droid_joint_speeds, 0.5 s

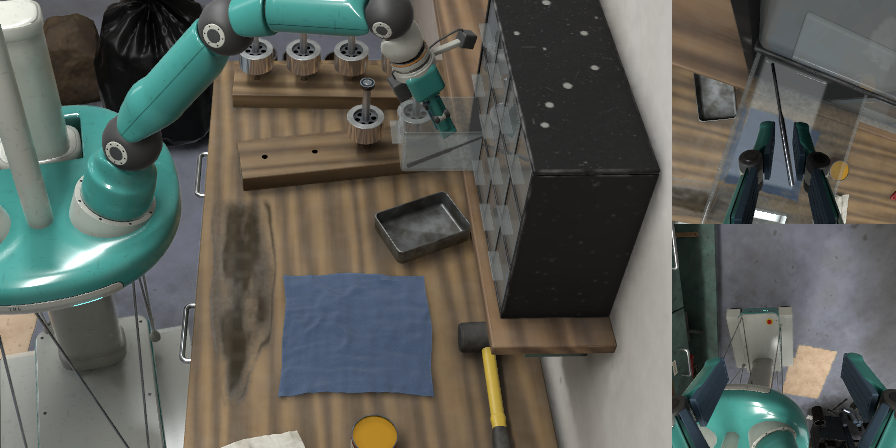R joints -13 28 69 -20 88 14, 524 -197 361, 0 0 -100, 0 -100 0, 96. L joints 50 11 50 -22 79 43, 301 702 453, 10 42 -90, 98 9 15, 16. Torso joints 594. Camera 1464 235 1540, -66 16 -73, 22 97 2

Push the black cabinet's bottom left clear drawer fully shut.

[0.00, 0.00, 0.00, 0.00, 0.00, 0.00, 0.00, -0.30, -0.43, 0.63, -0.49, -0.36, 0.06, 0.83, 0.000]
